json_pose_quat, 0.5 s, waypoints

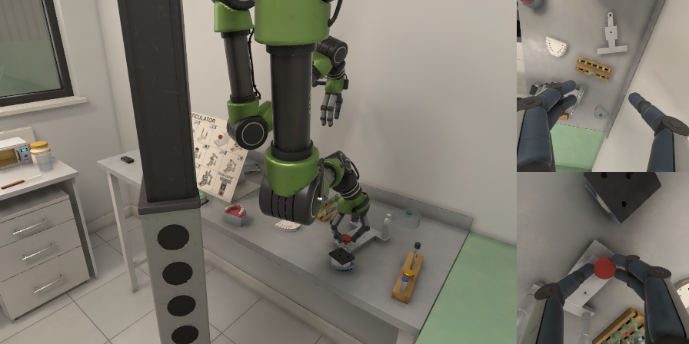R 378 46 40, -4 2 -100, -94 33 4, 24, tips 0 -20 145, 12 20 147, -12 22 146. L 427 319 332, 0 0 -100, 71 71 0, 74, tips 0 46 146, 12 -45 147, -12 -45 147. Base. Camera -89 -716 639, 22 88 -41, 97 -24 0
{"right": {"position": [0.378, 0.046, 0.040], "rotation": [0.012, 0.577, -0.817, -0.018], "gripper": 0.024, "thumb": [0.000, -0.020, 0.145], "index": [0.012, 0.020, 0.147], "middle": [-0.012, 0.022, 0.146]}, "left": {"position": [0.427, 0.319, 0.332], "rotation": [0.000, -0.381, -0.924, -0.002], "gripper": 0.074, "thumb": [0.000, 0.046, 0.146], "index": [0.012, -0.045, 0.147], "middle": [-0.012, -0.045, 0.147]}, "base": [0.000, 0.000, 0.000]}

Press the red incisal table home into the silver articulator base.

{"right": {"position": [0.378, 0.046, 0.031], "rotation": [0.009, 0.577, -0.817, -0.015], "gripper": 0.009, "thumb": [0.000, -0.015, 0.143], "index": [0.012, 0.015, 0.146], "middle": [-0.012, 0.019, 0.145]}, "left": {"position": [0.427, 0.318, 0.332], "thumb": [0.000, 0.046, 0.145]}}
